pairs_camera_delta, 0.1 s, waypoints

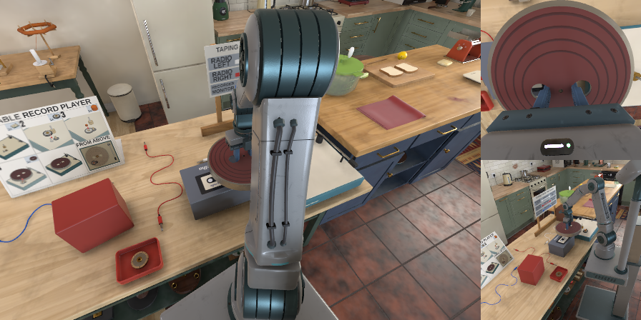R 12 -9 764, 0 68 73, 92 -29 27, 38. Base. Camera 735, 0 -68 -73

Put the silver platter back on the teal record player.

position x=+69 y=-10 z=+10 rotation rx=+0.1 ry=-0.3 rz=-0.4 grip=-10 | base forward=+0 left=+0 turn_left=+0.0
